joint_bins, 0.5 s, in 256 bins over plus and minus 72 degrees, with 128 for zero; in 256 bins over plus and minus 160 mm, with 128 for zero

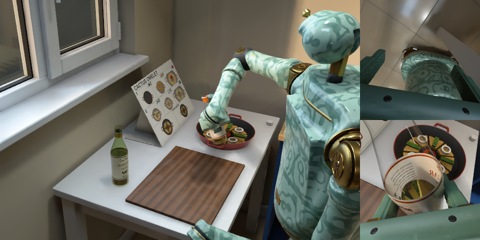R joints 95 64 -124 125 118 -152 23, 319 -457 926, -11 -80 -59, -92 -14 36, 61. L joints 7 -2 -12 98 40 -122 54, 377 165 709, 0 0 -100, 0 -100 0, 110. Torso joints 336. Base. Camera 442 931 1662, 1 -89 -46, -100 -4 4

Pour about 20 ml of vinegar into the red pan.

123 143 132 126 140 139 105 118 128 128 128 128 128 128 128 255 128 128 128 128
